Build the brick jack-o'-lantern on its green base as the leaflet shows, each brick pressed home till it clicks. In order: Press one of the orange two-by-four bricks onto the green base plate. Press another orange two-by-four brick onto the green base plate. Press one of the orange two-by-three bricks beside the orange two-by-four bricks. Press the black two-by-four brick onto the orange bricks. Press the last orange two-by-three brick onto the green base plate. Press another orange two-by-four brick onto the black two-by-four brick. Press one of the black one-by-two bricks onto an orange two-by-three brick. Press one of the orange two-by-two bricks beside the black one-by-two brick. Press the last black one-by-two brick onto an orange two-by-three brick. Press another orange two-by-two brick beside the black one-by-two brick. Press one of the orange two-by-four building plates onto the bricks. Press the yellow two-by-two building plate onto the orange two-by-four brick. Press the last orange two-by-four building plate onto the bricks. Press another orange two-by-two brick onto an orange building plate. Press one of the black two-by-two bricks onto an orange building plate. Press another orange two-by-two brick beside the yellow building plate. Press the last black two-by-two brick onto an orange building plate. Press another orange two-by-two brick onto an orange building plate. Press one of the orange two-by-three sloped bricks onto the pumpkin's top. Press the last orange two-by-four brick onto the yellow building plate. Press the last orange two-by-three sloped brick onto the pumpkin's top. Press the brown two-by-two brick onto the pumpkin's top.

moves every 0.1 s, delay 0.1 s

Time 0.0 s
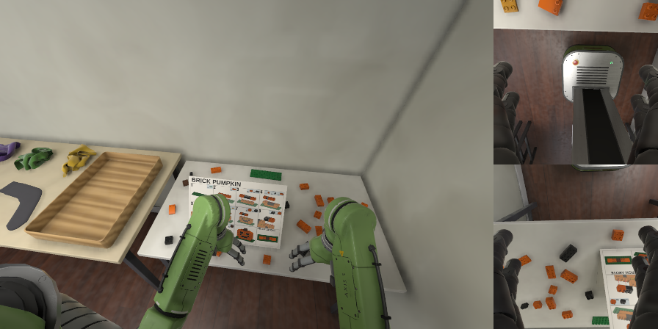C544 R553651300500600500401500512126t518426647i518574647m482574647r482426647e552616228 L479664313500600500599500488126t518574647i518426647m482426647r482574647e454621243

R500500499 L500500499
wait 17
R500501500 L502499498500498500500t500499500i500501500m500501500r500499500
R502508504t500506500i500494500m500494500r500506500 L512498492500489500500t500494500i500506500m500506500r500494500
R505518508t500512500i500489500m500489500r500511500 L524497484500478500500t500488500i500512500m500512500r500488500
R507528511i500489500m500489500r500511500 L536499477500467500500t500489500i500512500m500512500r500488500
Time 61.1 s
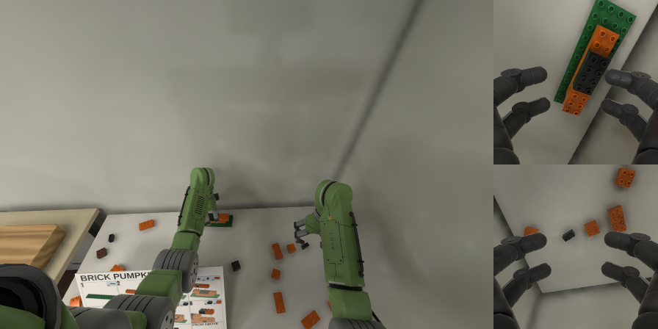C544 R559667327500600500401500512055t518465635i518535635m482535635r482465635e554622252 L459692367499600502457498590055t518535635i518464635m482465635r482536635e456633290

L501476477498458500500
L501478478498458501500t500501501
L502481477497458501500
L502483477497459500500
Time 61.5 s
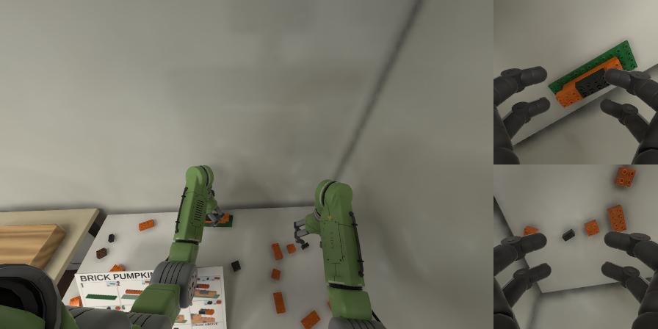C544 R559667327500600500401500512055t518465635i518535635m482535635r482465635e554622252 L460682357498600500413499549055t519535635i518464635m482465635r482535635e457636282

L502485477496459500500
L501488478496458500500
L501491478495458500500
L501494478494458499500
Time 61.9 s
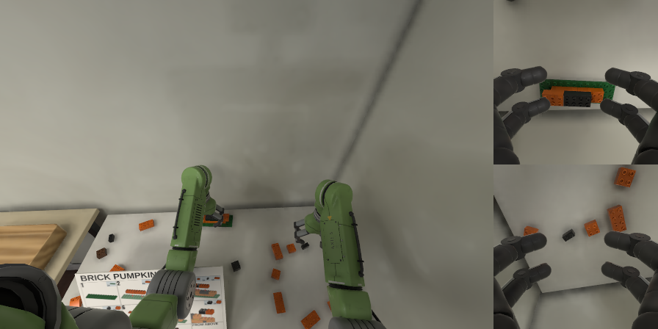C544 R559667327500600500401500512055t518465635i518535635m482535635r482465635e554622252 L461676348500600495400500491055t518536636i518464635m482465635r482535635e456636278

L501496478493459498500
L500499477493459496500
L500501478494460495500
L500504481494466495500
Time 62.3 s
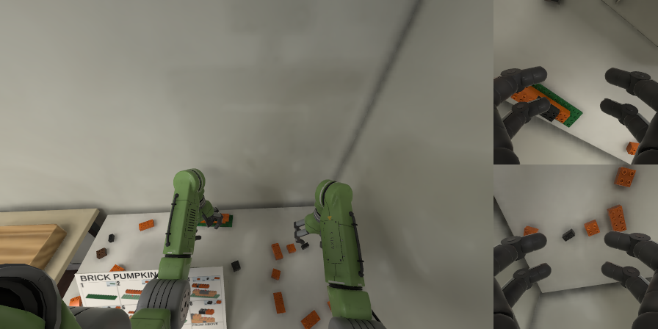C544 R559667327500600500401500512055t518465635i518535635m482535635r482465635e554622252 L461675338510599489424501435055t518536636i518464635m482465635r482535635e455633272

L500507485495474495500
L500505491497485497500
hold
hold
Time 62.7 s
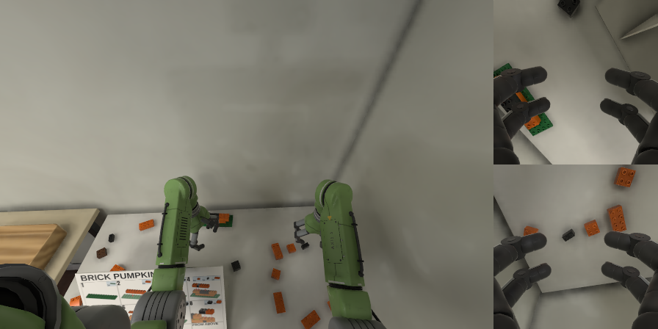C544 R559667327500600500401500512055t518465635i518535635m482535635r482465635e554622253 L462677334519597488448500414055t518536636i518464635m482465635r482535635e453635266

hold
hold
R500499498
Le500487496
R500500498 Le501487496
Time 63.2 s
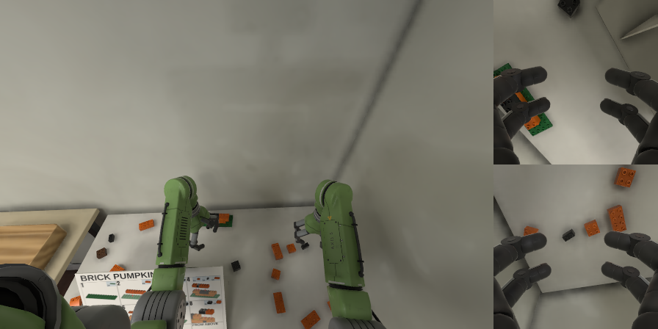C544 R559667327500600500401500512055t518465635i518535635m482535635r482465635e554622252 L462677334519597488448500415055t518536636i518464635m482465635r482535635e453635266

Le501487496
Le501487496
R500499499
B500502501
B498510503
B496520507
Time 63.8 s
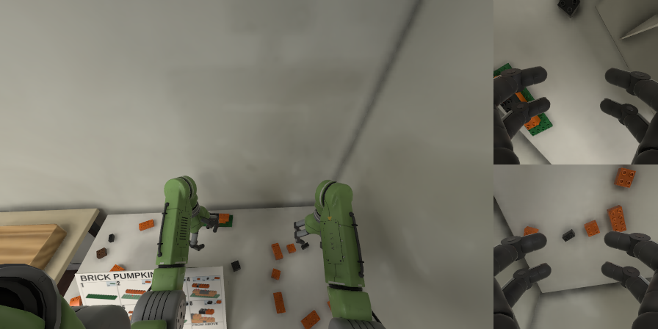C544 R559667327500600500401500512055t518465635i518535635m482535635r482465635e554622252 L461677334519597488448499415055t518536636i518464635m482465635r482535635e453635266

B494531511
B493540514
B491549516
B489555519
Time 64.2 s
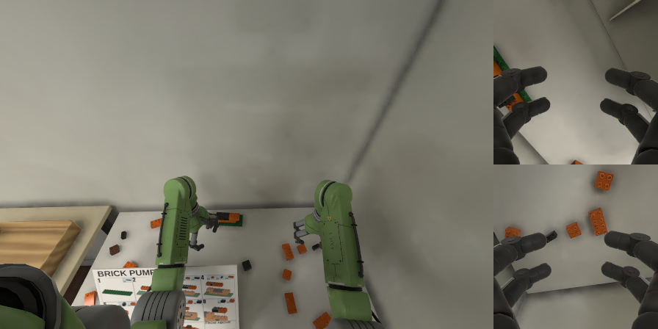C544 R558667327499600500401499512055t518465635i518535635m482535635r482465635e552622252 L460677333518598488448499415055t518536636i518464635m482465635r482535635e451635266

B488559521
B488561521
B488562521
B489561521
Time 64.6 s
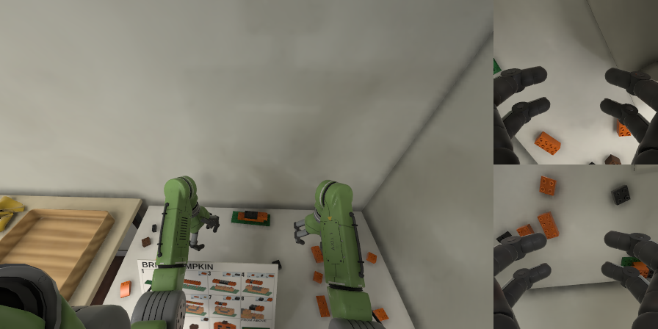C544 R559667327500600500401500512055t518465635i518535635m482535635r482465635e554622252 L462677333519597488448500415055t518536636i518464635m482465635r482535635e454635266

B489556520
B490552518
B491545515
B494536512
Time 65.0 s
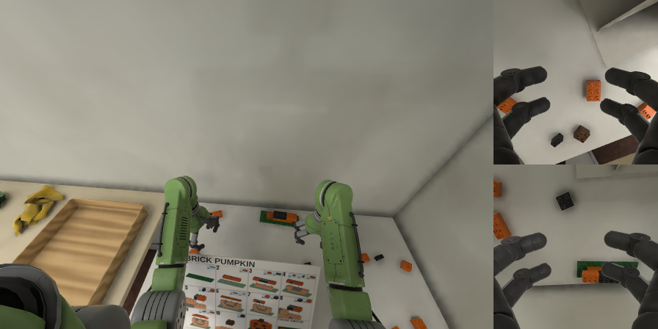C544 R560667327500600500401500512055t518465635i518535635m482535635r482465635e555622252 L462677333519597488448500415055t518536636i518464635m482465635r482535635e455635266

B495526509
B497516506
hold
hold
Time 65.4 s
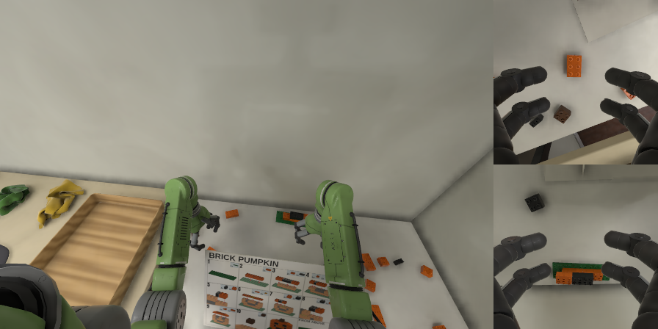C544 R560667327500600500401500512055t518465635i518535635m482535635r482465635e556622252 L463677334519597488448500415055t518536636i518464635m482465635r482535635e455635266

hold
hold
hold
hold
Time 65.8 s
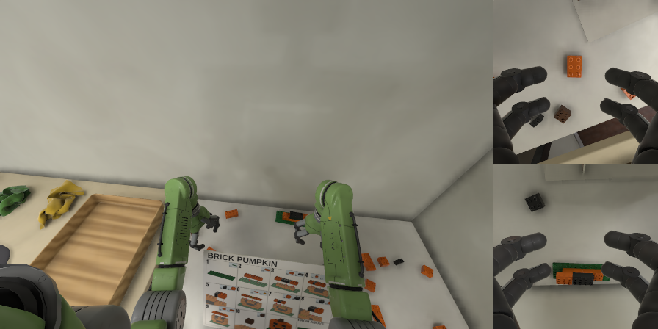C544 R559667327500600500401500512055t518465635i518535635m482535635r482465635e553622252 L461677334519598488448499415055t518536636i518464635m482465635r482535635e452635266

hold
hold
hold
L502514499
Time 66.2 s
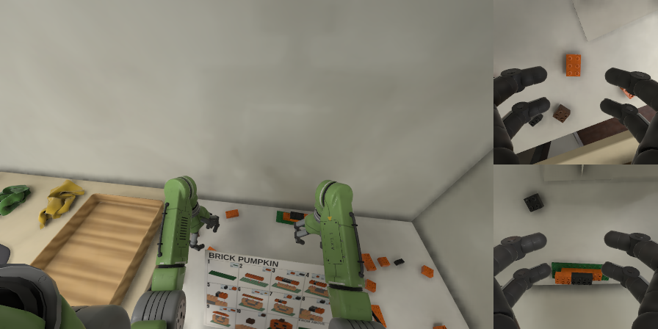C544 R559667327500600500401500512055t518465635i518535635m482535635r482465635e554622252 L462677334519597488448500415055t518536636i518464635m482465635r482535635e454635266

L502531499e501514496
L502547499
L503554499
L503550499
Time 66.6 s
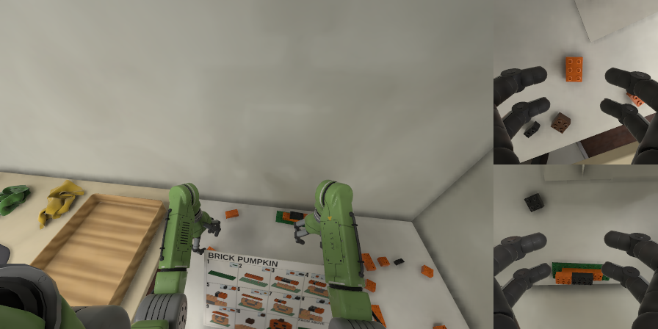C544 R559667327500600500401500512055t518465635i518535635m482535635r482465635e554622252 L462689334519597487448499415055t518536636i518464635m482465635r482535635e453640265

L502539498
L501522498
hold
hold
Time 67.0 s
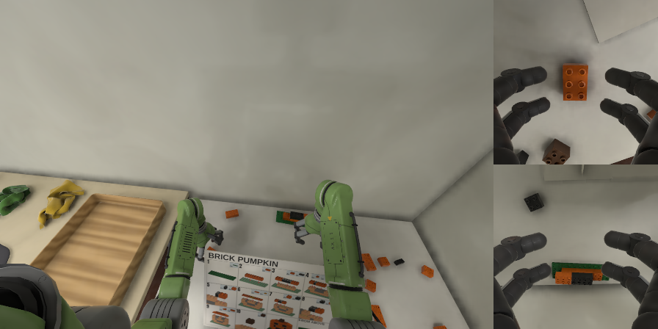C544 R559667327500600500401500512055t518465635i518535635m482535635r482465635e554622252 L463706333519597487448499415055t518536636i518464635m482465635r482535635e454644264

L500499499
L500502500t500498497i500503496m500503496r500498496
L500517500t500492495i500509495m500508495r500492495
L499530499501500500500t500488496i500512496m500512496r500488496
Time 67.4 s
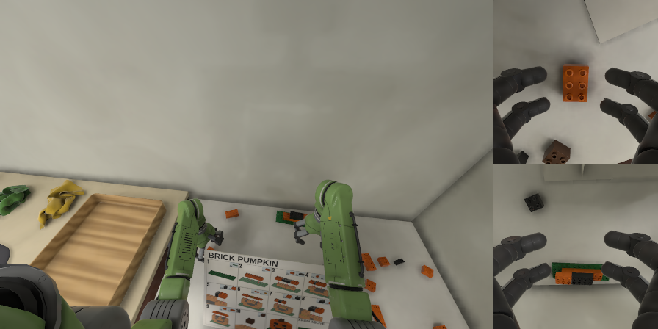C544 R559667327500600500401500512055t518465635i518535635m482535635r482465635e554622252 L463706334519597488448500415054t518535635i518465635m482465635r482535635e454644264

L499524499t500491497i500511498m500511498r500489498
L500511499t500495499i500511499m500511499r500489499
L500503500t500498500i500505500m500505500r500494500
Lt500494500i500502500m500500499r500499500
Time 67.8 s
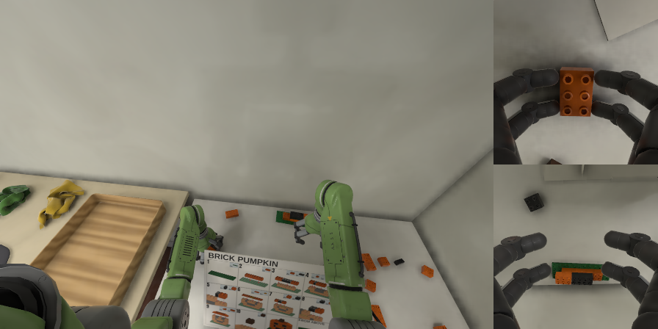C544 R559667327500600500401500512055t518465635i518535635m482535635r482465635e554622252 L463715334519598488448500415031t518524631i518478631m482477631r482523631e454645264

Lt500497499i500503498m500504498r500495498
L500500498t500492496i500512494m500513494r500487493
L500495499t500488493i500521489m500521489r500480489
L499486501501503500500t500487493i500522488m500522488r500478488
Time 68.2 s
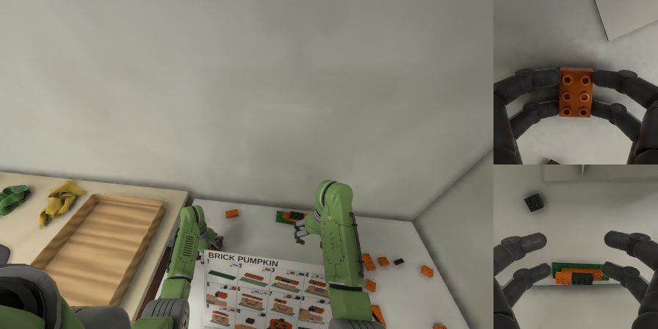C544 R559667327500600500401500512055t518465635i518535635m482535635r482465635e554622252 L463715334519598489448500415028t518522630i518479630m482478630r482521630e454645264

L492471510504520504500m500521489r500479489
L484460518507539508500
L483458521508544508500
L484462520507542505500
